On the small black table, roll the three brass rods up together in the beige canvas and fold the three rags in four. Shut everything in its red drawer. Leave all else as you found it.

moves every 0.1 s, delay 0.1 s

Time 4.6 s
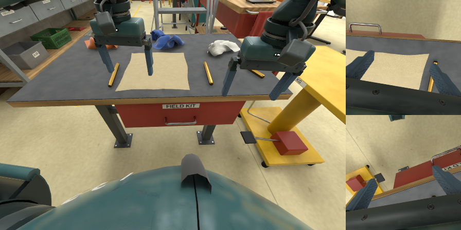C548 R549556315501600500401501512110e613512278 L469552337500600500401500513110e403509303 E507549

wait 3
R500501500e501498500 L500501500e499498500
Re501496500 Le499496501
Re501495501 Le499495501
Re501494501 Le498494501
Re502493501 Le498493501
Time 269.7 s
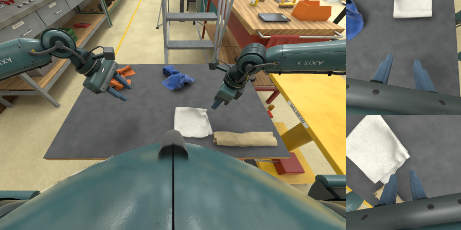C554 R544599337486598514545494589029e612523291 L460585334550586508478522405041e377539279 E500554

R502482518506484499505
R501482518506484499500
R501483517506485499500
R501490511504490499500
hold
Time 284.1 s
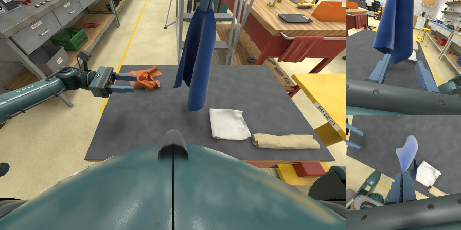C554 R520527350486599500576511564003e580498302 L467576339600509500500500400050e378559273 E500554

hold
hold
hold
hold
hold
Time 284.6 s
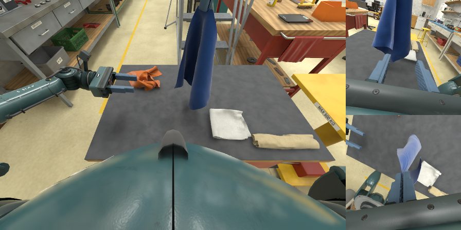C554 R520527350486599500576511564003e580498302 L467576339600509500500500400050e378559273 E500554

hold
hold
hold
hold
hold
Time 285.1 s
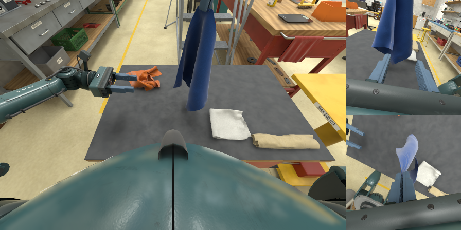C554 R520527350486599500576511564003e580498302 L467576339600509500500500400050e378559273 E500554

hold
hold
hold
hold
hold
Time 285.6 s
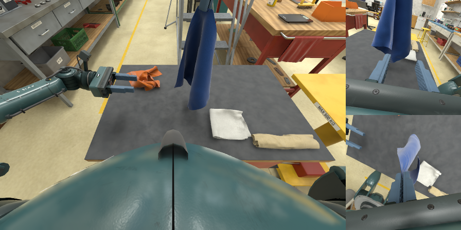C554 R520527350486599500576511564003e580498302 L467576339600509500500500400050e378559273 E500554

hold
hold
hold
hold
hold
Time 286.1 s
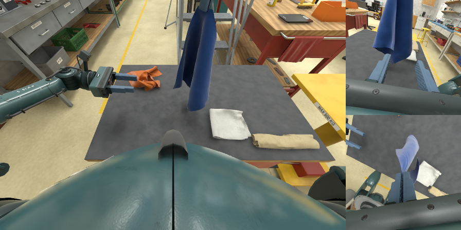C554 R520527350486599500576511564003e580498302 L467576339600509500500500400050e378559273 E500554

hold
hold
hold
L502501500
L509504501500497499500
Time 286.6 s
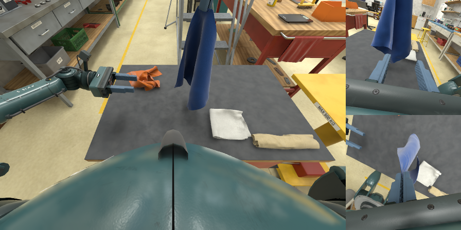C554 R520527350486599500576511564003e580498302 L467576339600509500500500400050e378559273 E500554

L517507502500494498500
L521508503501492497500
L521508503501491498500
L521509503500491498500
L521509503500492498500
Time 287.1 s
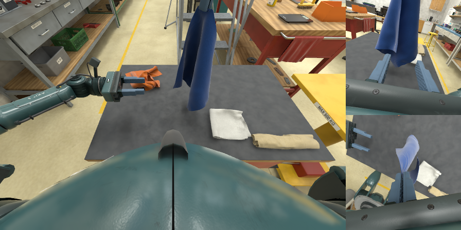C554 R520527350486599500576511564003e580498302 L477580340599505513513500401050e380564273 E500554

L520509503501492498500
L520509503501492498500
L521509503500492497500
L519508504500492497500
L512505502500495499500
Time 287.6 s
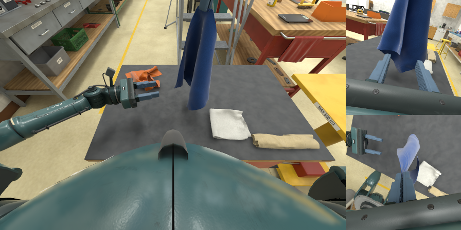C554 R520527350486599500576511564003e580498302 L488584342596501528528500404050e385573273 E500554

hold
hold
hold
hold
hold
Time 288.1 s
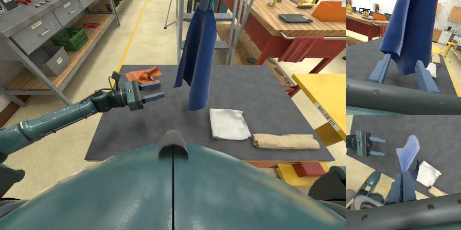C554 R520527350486599500576511564003e580498302 L490585342595500530530500405050e385573273 E500554

hold
hold
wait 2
L509501504500498500496
L517501508500496500492
L521501509500495500500
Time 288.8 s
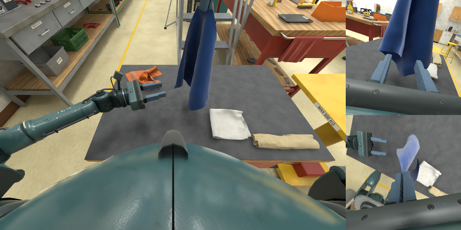C554 R520527350486599500576511564003e580498302 L493585344595500532532500405042e386574274 E500554

L520501509500495500500
L517501507
L515501506500499500496
L514501505
L513500505
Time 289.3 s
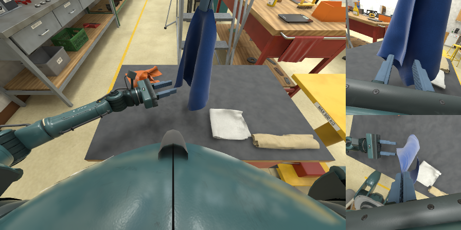C554 R520527350486599500576511564003e580498302 L502586348593500537537500407038e393578279 E500554

L514500505
L513500505
L508500503
hold
hold
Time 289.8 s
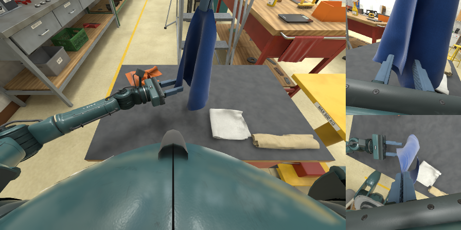C554 R520527350486599500576511564003e579498302 L508586350593500537537499407038e398579283 E500554

L499500500501500500492
hold
L500501500500500500492
L500500500499500500492
L500500500500500500492
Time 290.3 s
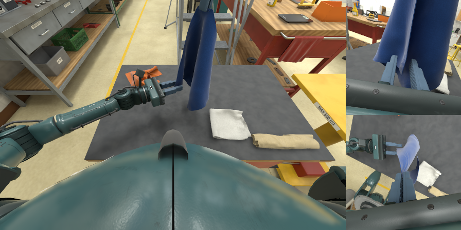C554 R520527350486599500576511564003e580498302 L508586350593500537537500407022e398579283 E500554

L500500500500500500492
L500500500500500500493
L500500500500500500494
hold
L500500500500500500497
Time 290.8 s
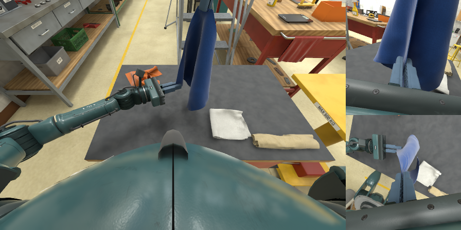C554 R520527350486599500576511564003e580498302 L508586350593500537537500407005e398579283 E500554

hold
hold
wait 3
R501501498500499500500 L497500499500501502500
R501502497501497501500 L493500497499501504500
R501502496501497502500 L491499496499501505500
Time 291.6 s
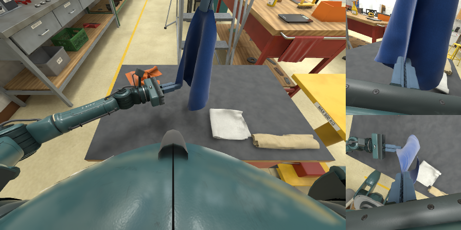C554 R520528349485599500575511566003e581499302 L506586349593503536536500407002e396576284 E500554

R501502496500497502500 L490498496499501505500
R501503495500496502500 L489498496499502506500
R502504494501495503500 L487498495499502507500
R502504494501495503500 L487497494499502507500e486468505
R502504494501495503500e510501496 L486497494498502508500e487466504
